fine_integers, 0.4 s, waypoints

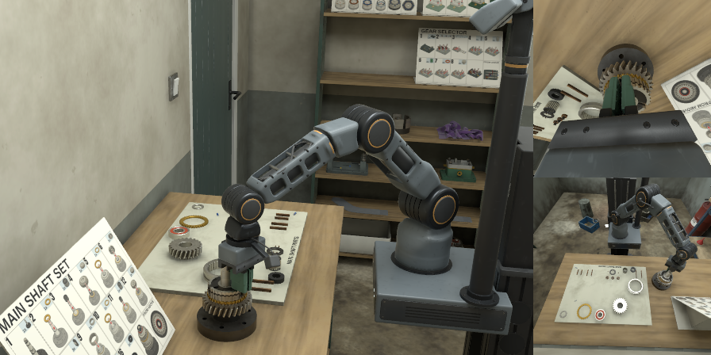R 480 339 120, 0 1 -100, 52 85 1, 5. Base. Camera 269 1510 793, 13 -93 -34, -99 -15 2
47987,33887,12031,-8467,-30226,-167,450,0,0,0

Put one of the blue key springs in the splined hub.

47992,33895,11920,-8437,-30146,-150,1550,11,0,-3
